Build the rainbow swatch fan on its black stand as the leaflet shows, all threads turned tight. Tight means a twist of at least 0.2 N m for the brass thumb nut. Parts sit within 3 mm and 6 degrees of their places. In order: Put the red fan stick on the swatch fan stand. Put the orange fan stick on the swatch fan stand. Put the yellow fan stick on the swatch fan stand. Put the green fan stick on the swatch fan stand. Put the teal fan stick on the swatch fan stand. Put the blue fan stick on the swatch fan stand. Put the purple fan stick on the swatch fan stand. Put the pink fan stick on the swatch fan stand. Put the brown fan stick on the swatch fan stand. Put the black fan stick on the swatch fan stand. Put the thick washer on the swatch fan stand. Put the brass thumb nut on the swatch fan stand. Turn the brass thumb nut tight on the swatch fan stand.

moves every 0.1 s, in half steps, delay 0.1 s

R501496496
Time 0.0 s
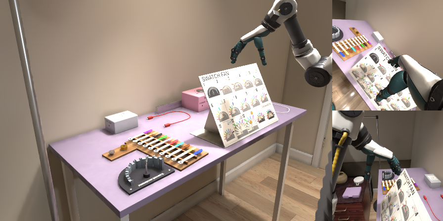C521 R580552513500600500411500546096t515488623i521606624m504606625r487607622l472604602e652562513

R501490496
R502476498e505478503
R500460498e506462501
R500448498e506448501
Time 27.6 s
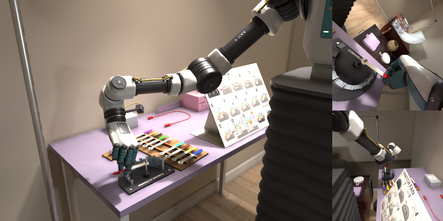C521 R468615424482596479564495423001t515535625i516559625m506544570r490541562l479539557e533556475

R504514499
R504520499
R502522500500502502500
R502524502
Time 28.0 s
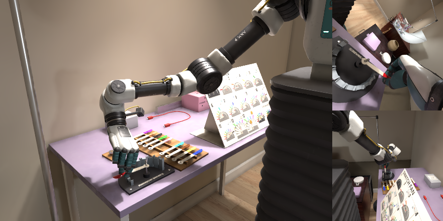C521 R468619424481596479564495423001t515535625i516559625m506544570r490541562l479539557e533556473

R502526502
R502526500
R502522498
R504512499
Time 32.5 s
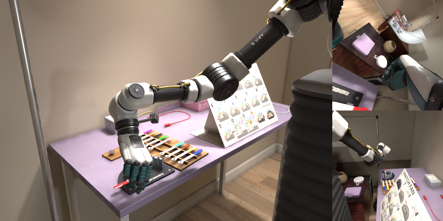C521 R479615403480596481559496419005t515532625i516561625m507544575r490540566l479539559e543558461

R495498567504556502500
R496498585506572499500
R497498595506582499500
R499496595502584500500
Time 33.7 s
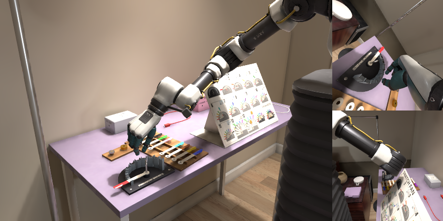C521 R478614455483596520424500435005t515532625i516561625m507544575r490540566l479539559e561545514

R507496600500584504500
R506496608500590504500
R507498612502592504500
R505500618502594502500
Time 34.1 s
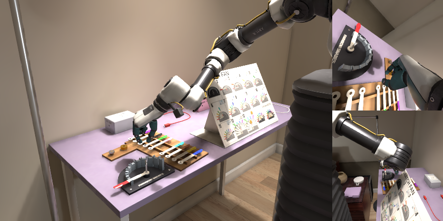C521 R480614476495596527401498488005t515532625i516561625m507544575r490540566l479539559e561537519

R505504620502594502500
R507510616504590502500
R506514608504582500500
R506514592504568500500
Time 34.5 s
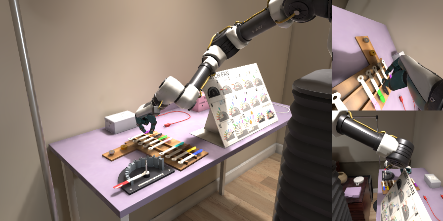C521 R481616499510596527411496546005t515532625i516561625m507544575r490540566l479539559e559536519

R506512572502554500500
R505514546502536500500
R505516524502520500500
R503512508
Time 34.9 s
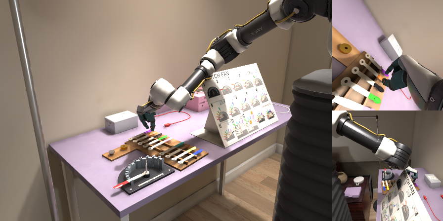C521 R482619510516596524427496568005t515532625i516561625m507544575r490540566l479539559e559541516

hold
hold
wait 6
R500496496
hold
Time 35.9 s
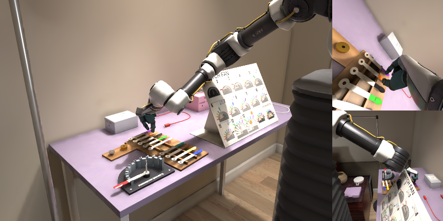C521 R482620510517596524427495569005t515532625i516561625m507544575r490540566l479539559e560542515

hold
hold
R502506496
R501516494
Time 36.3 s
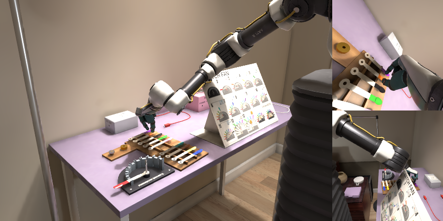C521 R482620510517596524427495569005t515532625i516561625m507544575r490540566l479539559e560543515

R501522494
R500520496
R502514498
R502506498
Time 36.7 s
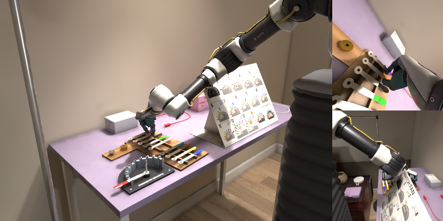C521 R482625509517596524427496569005t515532625i516561625m507544575r490540566l479539559e562549511

R502500498500500500500
hold
hold
Rt500506499i500496500
Rt500506500
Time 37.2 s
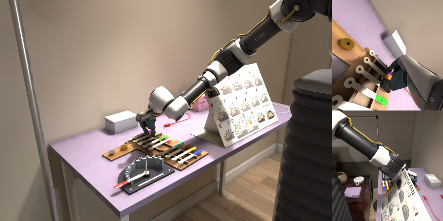C521 R482625509517596524427496569005t515532625i516561625m507544575r490540566l479539559e562549511

Ri500495500
Rt501502499i501497499
Rm500500498r500500498l500500499
R500498498m500500497l500500498
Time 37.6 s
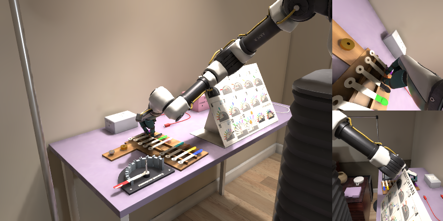C521 R482625509517596524427496569001t514535625i516559626m507544575r490540566l479539559e562549511

Rt501503499r500500498
Rm500500498r500501498l500501498
R500484496
R499464494500498500500
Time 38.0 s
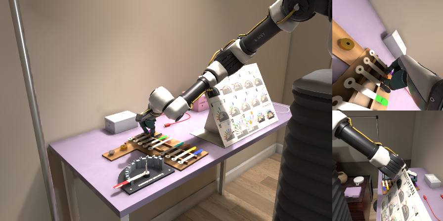C521 R482626509517596524428496569002t515535624i516559625m507544571r490540563l479540557e562549511

R496456478500484500500
R491464453502466500500
R482474426502446500500
R475480406500432500500
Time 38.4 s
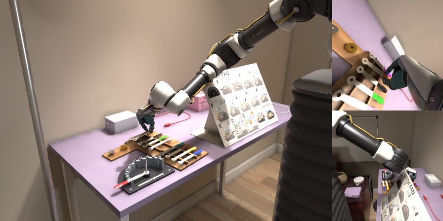C521 R480619503513596527418495557001t515535624i516559625m507544571r490541563l478540557e561544515

R473482400500424500500
R475482404500420500500
R476482410500418500500
R479484418500420500500
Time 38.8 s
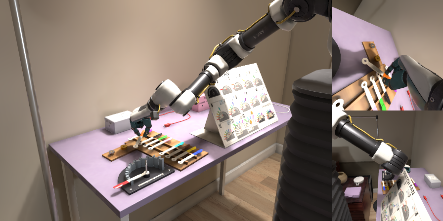C521 R474616485499595530400496509001t515535624i516559625m507544571r490541563l478540557e561544515

R479486424500420498500
R482490430500420498500
R482490434500420498500
R483490442500426500500
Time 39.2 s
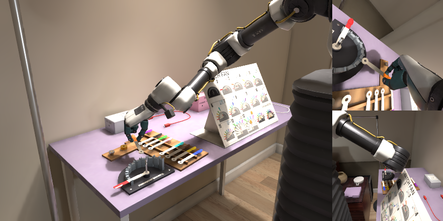C521 R470614472486595527408497462001t515535624i516559625m507544571r490541563l478540557e560541516

R484490445500430500500
R485492453500438500500
R487492459500444498500
R490492461500446500500
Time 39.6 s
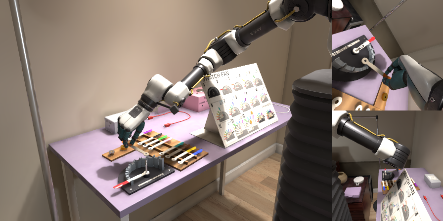C521 R466613460475595517439498421001t515535624i516559625m507544571r490541563l478540557e555540513

R489490459500446500500
R490492461500446500500
R489492459500446500500
R489492455500440498500
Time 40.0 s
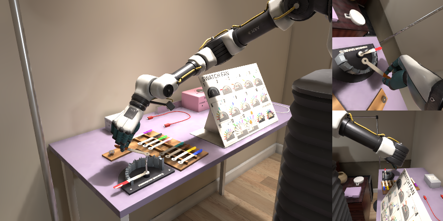C521 R464612452471595507471498404001t515535624i516559625m507544571r490541563l478540557e549541507

R486490449498436498500
R486488447496434498500
R486490449498436498500
R489490457498444500500
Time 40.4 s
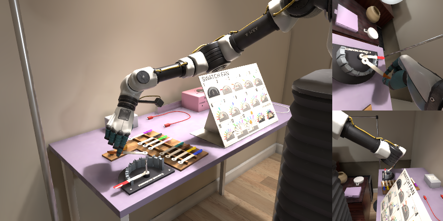C521 R460611443471596493513497401001t515535624i516559625m507544571r490541563l478540557e541546490

R492492467498458500500
R498492482500476500500
hold
hold
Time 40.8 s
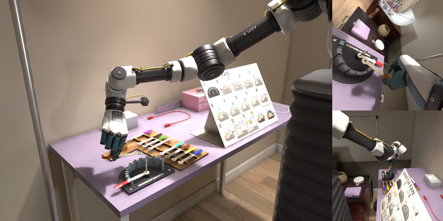C521 R459610436474595485537495407001t515535624i516559625m507544571r490541563l478540557e536546477

R504496502
hold
Rm500500499
hold
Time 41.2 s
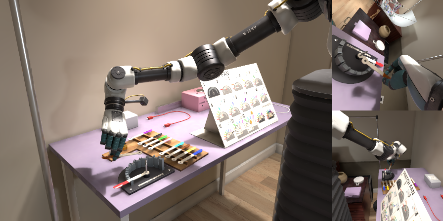C521 R459610437474596485537496407001t515535624i516559625m507544571r490541563l478540557e536546477

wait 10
R506496501
hold
hold
R504494500
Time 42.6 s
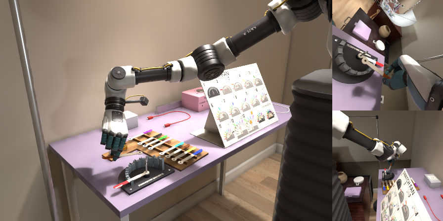C521 R459610437474596485537496407001t515535624i516559625m507544570r490541563l478540557e536546478

hold
hold
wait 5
R517496488500504500500
R530496477500506500500
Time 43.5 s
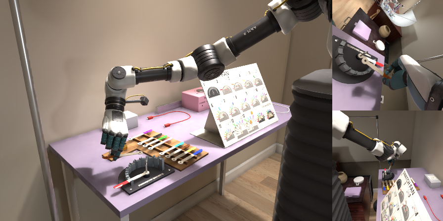C521 R459610436474596486536496407001t515535624i516559625m507544570r490541563l478540557e537546479

R535498472500506500500
R527498475
R518500482
R509502487
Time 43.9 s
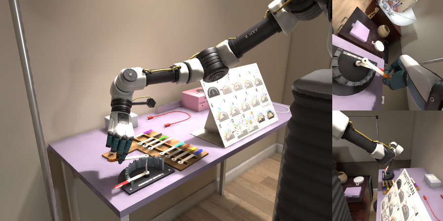C521 R465610432474596486533496406001t515535624i516559625m507544570r490541563l478540557e541549484

R501504494
R502504496
R502502496
R504500496
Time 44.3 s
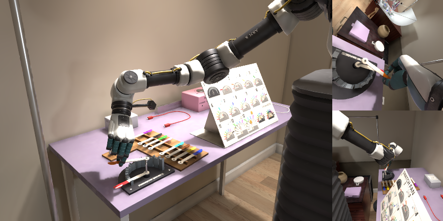C521 R464612431474596486533496406001t515535624i516559625m507544570r490541563l478540557e541550482

R504500496
R502500498
R500500500
R500500500
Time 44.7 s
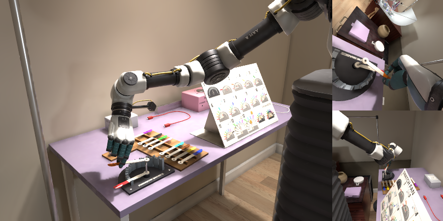C521 R464612430474596486533496406001t515535624i516559625m507544570r490541563l478540557e540550481

R504500500
R506500499
R506502501
R504502504
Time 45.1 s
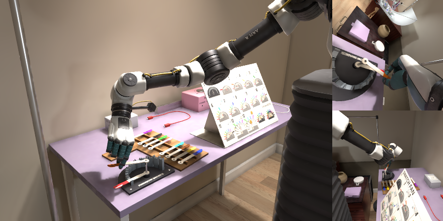C521 R464613430474596486533496406001t515535624i516559625m507544570r490541563l478540557e541551481

R504504502
R504506500
R504504498
hold
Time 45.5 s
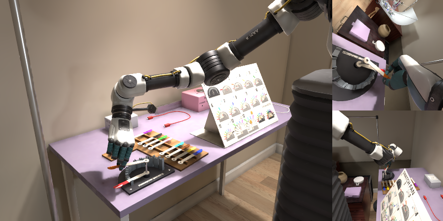C521 R464615430474596486533496406001t515535624i516559625m507544570r490541563l478540557e541551480

hold
hold
R504504500
R504514500
R502520500
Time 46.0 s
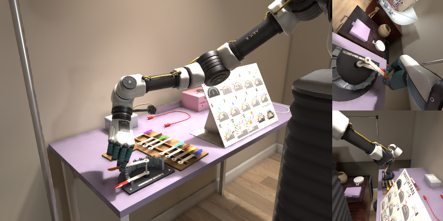C521 R464616430474596486533496406001t515535624i516559625m507544570r490541563l478540557e541551480

R502522500
R502522500
R504522500
R504520500
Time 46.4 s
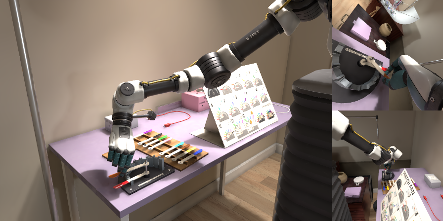C521 R464622430474596486533495406001t515535624i516559625m507544570r490541563l478540557e540552475

R504516500
R504508500
hold
hold
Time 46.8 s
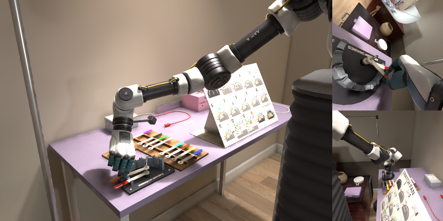C521 R464625430474596486533496406001t515535624i516559625m507544570r490541563l478540557e540553473

R504496500500500502500
R504496502499500506500
R504496502497502510500
R506496503495502513500
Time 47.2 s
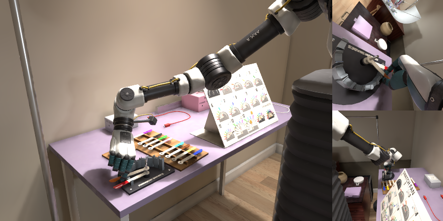C521 R464625430471594486533496406001t515535624i516559625m507544570r490541563l478540557e541553475

R506496501495500513500
R506496501495500513500
hold
hold
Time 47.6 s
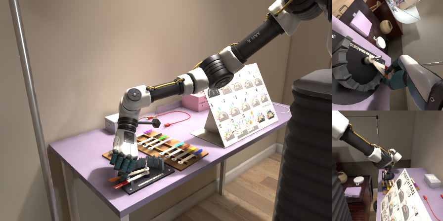C521 R465625431464592483533496406001t515535624i516559625m507544570r490541563l478540557e544555481

hold
Rt500501500i500499500
Rt499500500i500501500
Rt500498500i500502500
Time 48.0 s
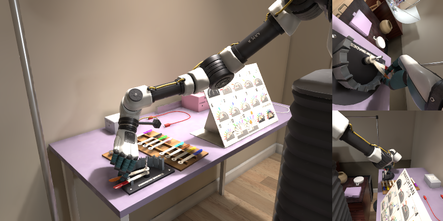C521 R465625431464592483533496406002t515535624i516560626m507544570r490541563l478540557e544555481

hold
hold
Rm500500501r500500501l500500501
R504486500t500499500m500500502r500500502
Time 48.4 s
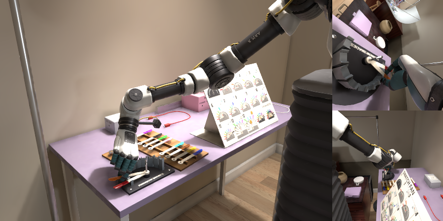C521 R465625431464592483533496406004t515533624i516561625m507544570r490541563l478540557e544555481

R506468501i499500500l500500502
R511452505500510502500m500500502r500500502
R521442504500522504500m500500502
R534442502501532506500r500499501l500499501
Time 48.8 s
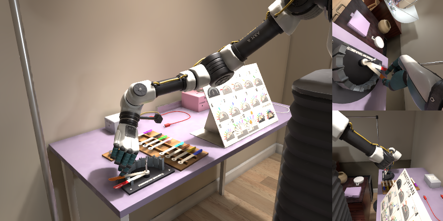C521 R466617431461591486527497404005t515533624i515561626m507544573r490541565l478540559e547553490

R540442499501538506500
R542444497501542506500l501499501
R540446496501542508500
R538454500501544506500
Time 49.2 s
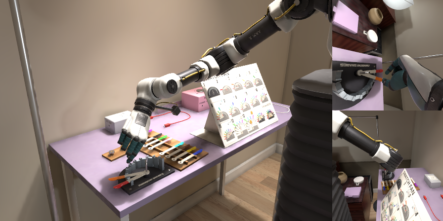C521 R473608432456590497504498400005t515533624i515561626m507544574r490540566l479539560e552548503

R535464508502548504500
R534470514502552502500
R533474520504556500500
R538482532504568496500
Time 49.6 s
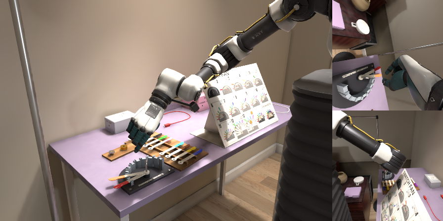C521 R480601435456589515468500405005t515533624i515561626m507544574r490540566l479539560e559546511

R541490546503582494500
R541500558501590492500
R540508566499594490500
R538516570497594488500
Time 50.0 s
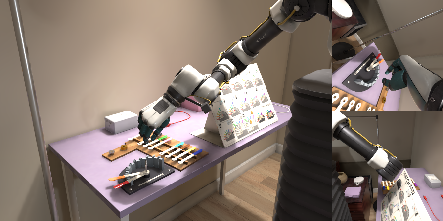C521 R489600447476591534421503438005t515532624i515561626m507544574r490540566l479539560e567553510

R536522572495594489500
R538524572493592491500
R545528573491592491500
R552530573489592495500
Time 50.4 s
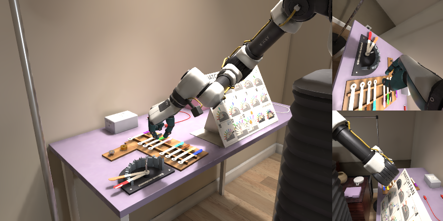C521 R498605461504594534400506495005t515533624i515561626m507544574r490540566l479539560e570556509

R560532568488590501500
R570538552489584511500
R579542539490576517500
R577538523494562519500
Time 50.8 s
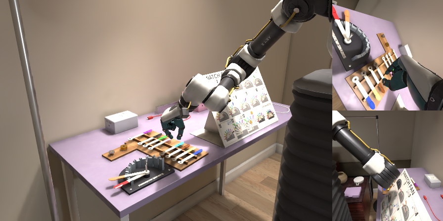C521 R511613472514597520413502549005t515533624i515561626m507544574r490540566l479539560e578557512

R568534512498546516500
R545530505499528512500
R524526501501516506500
R508514499
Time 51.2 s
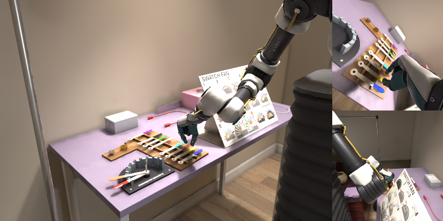C521 R521619474509598515427496568005t515533624i515561626m507544574r490540566l479539560e591565507

hold
hold
hold
hold
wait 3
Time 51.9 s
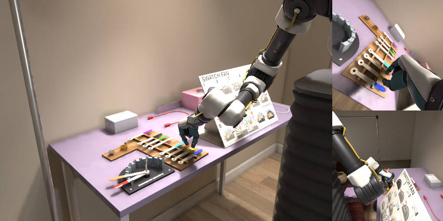C521 R521620474509598516427496569005t515533624i515561626m507544574r490540566l479539560e591565506

hold
R498500496
R496500496
hold
R500498496
hold
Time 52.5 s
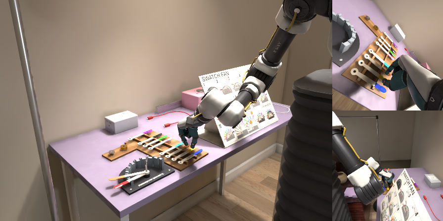C521 R520620473509598516427496569005t515533624i515561626m507544574r490540566l479539560e591565506

hold
R500508498
R498520498500500502500
R498524496
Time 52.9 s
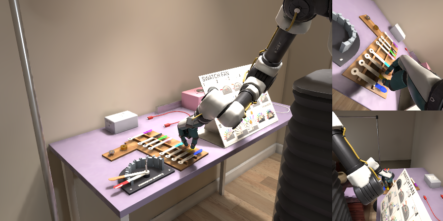C521 R520622473509598516427496569005t515533624i515561626m507544574r490540566l479539560e592566505

R500520496
R500512496
R500508498
R500502498
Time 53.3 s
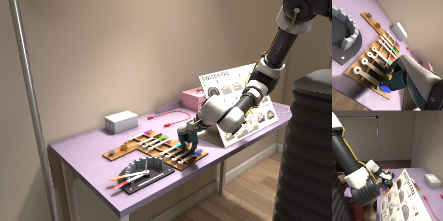C521 R520625473509598516427495569005t514533624i515561626m507544574r490540566l479539560e593568503

hold
Rt501500500
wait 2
Rt501504500i501495500
hold
Ri501494500
